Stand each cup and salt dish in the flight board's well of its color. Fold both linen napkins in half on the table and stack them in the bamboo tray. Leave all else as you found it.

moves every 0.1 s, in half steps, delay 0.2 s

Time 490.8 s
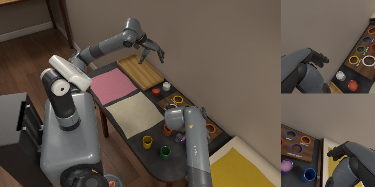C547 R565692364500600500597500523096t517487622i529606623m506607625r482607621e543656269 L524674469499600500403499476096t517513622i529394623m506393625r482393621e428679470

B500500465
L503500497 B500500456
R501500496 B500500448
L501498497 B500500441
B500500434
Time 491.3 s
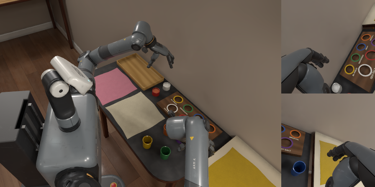C547 R567692350500600500599500512096t517487622i529606623m506607625r482607621e536656260 L538675459499600500401499487096t517513622i529394623m506393625r482393621e440679470

B500500428
R499500498 B500500423
L501500497 B500500420
B500500419
B500500420
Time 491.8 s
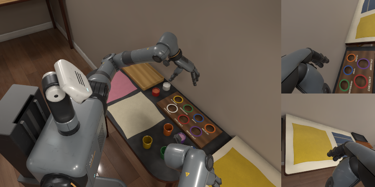C547 R564692316500600500599500486096t517487622i529606623m506607625r482607621e512656239 L565674429499600500401499514096t517513622i529394623m506393625r482393621e472679466

B500500420
B500500423
B500500426
B500500432
B500500439
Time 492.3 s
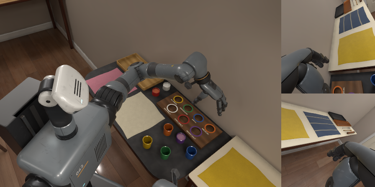C547 R551692281500600500591500458096t517487622i529606623m506607625r482607621e478656222 L585674389499600500409499542096t517513622i529394623m506393625r482393621e507679452

L499498503 B500500447
B500500456
L499500503 B500500465
R501500502 B500500475
L499500503 B500500485
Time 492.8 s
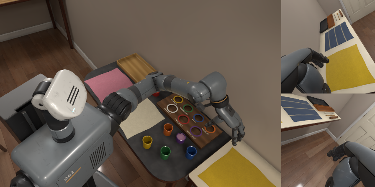C547 R536692260500600500580500440096t517487622i529606624m506607625r482607621e451656217 L591674359499600500420499560096t517513622i529394623m506393625r482393621e529679434

R503498503 L499500504 B499500495
B492500500
B482500501
R495498504 B470500501
B459500501
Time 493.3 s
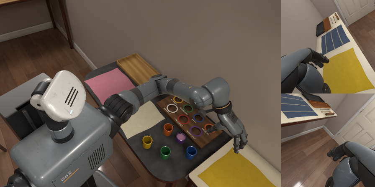C547 R532693257499600500578501437096t517487622i529606623m506607625r482607621e444656217 L590675354499600501422499563096t517513622i529394623m506393625r482393621e533679431

B450500500
B444500500
B439500500
B435500500
B434500499
